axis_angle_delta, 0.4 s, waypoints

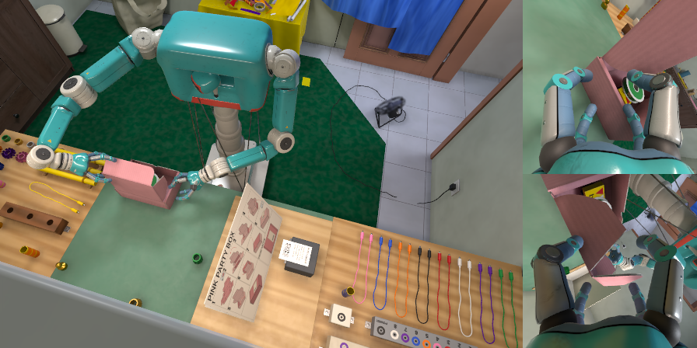R 512 -322 227, -31 65 -69, -36 59 72, 94, tips 0 -54 123, 54 0 123, 0 54 123, -53 0 124. L 490 -88 86, 45 -81 -36, 17 -32 93, 65, tips 0 40 123, 39 0 123, 0 -39 123, -39 0 123. Base. Camera 957 350 1253, -46 -8 -88, -19 98 1

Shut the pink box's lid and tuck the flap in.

right position: -1.4 0.2 -1.6; rotation: 0.38 0.91 -0.18 12.9; gripper: 9.5; thumb: 0.0 0.0 0.0; index: 0.0 0.0 0.0; middle: 0.0 0.0 0.0; ring: 0.0 0.0 0.0
left position: 0.2 -0.5 -1.1; rotation: 0.22 -0.04 -0.97 8.2; gripper: 6.6; thumb: 0.0 0.0 0.0; index: 0.0 0.0 0.0; middle: 0.0 0.0 0.0; ring: -0.7 0.0 0.2
base: 0.0 0.0 0.0
